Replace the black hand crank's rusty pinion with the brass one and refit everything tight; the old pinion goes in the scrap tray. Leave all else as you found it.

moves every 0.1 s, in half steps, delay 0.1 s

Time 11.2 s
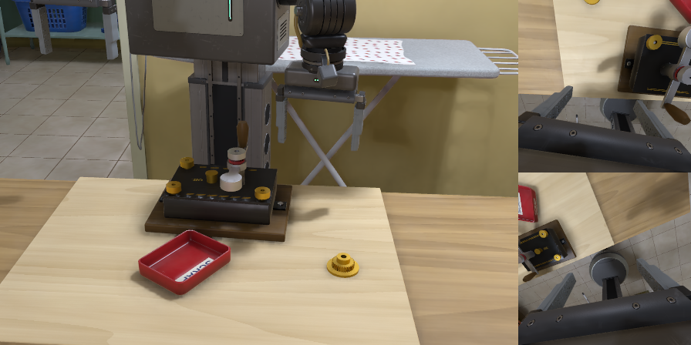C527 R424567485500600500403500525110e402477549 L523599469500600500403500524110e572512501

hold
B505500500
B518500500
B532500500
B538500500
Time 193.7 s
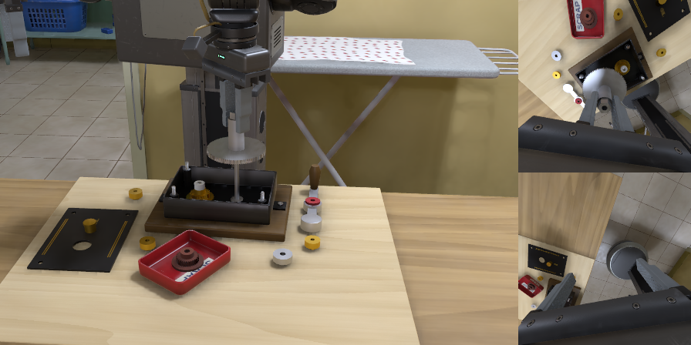C527 R394567497500600499452501587110e357480549 L490588459500600500438500578025e544502483

L501508502
L500508502
L500508502
L500508500
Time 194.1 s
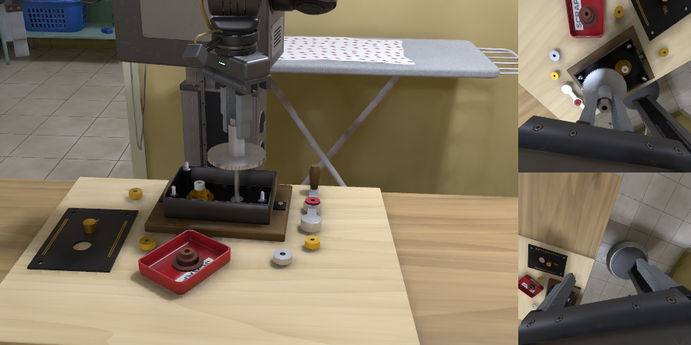C527 R394567497500600499452501587110e357480549 L490591459500600500438500578025e545504482

L500508500
L500508502
L500496500
hold
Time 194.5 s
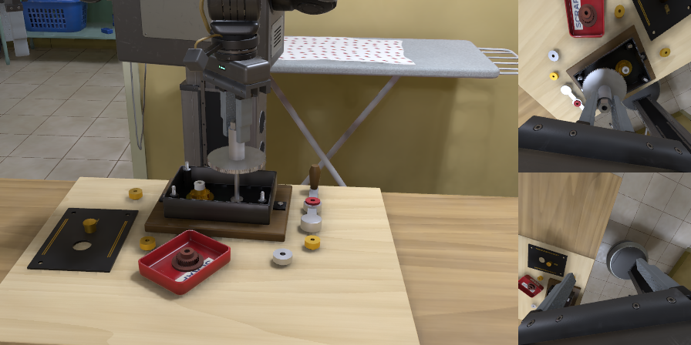C527 R394567497500600499452501587110e357479549 L490592459500600500438500578025e545505482

hold
hold
hold
hold
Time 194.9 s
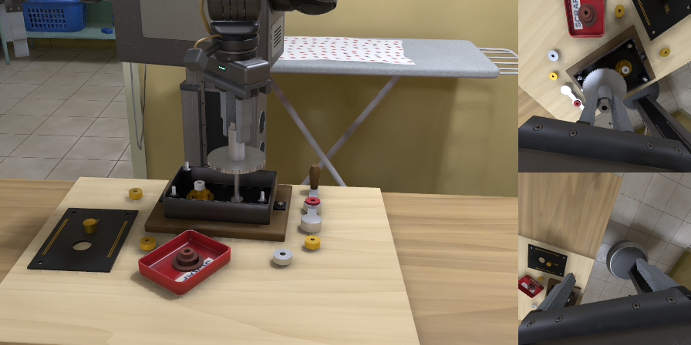C527 R394567497500600499452501587110e357480549 L490592459500600501438500578025e545505482

L500500502500544500500
L500502502500588500500
L500502502500606500500e495488505
L500502500500592500500
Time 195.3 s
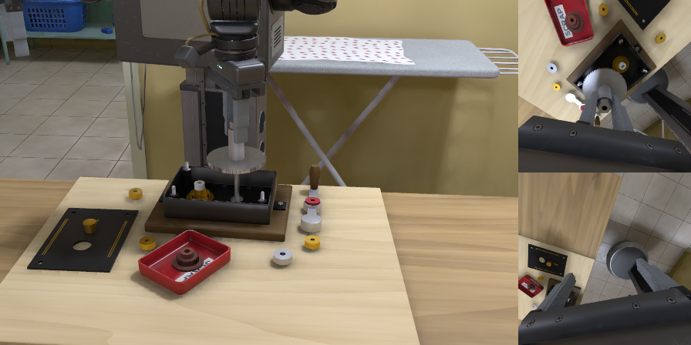C527 R394567497500600499452501587110e357479549 L490592459500600500466500594025e544504482

L500496500500518502500
L500496500498438500500e504504499
L500496500498400500500
L500496500500400500500
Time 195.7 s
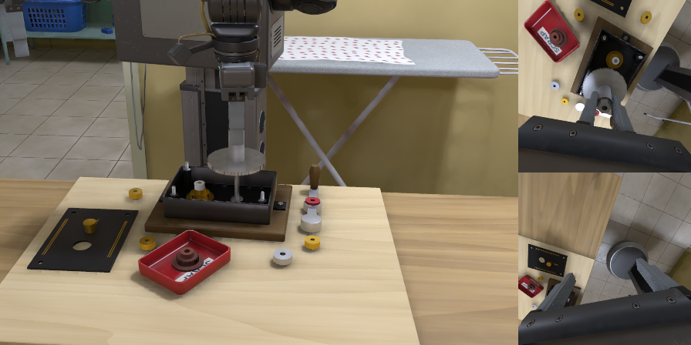C527 R394567497500600499452501587110e357479549 L490593459500600500481500598025e544504482

L500496500500438500500e502504499
L500498500500478500500
hold
hold
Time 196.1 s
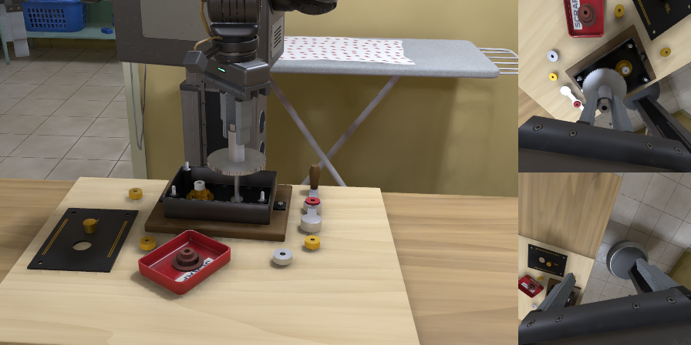C527 R394567497500600499452501587110e357480549 L490593459500600500438500578025e545506481

L500508502
L500520502
L500532500
L500538500
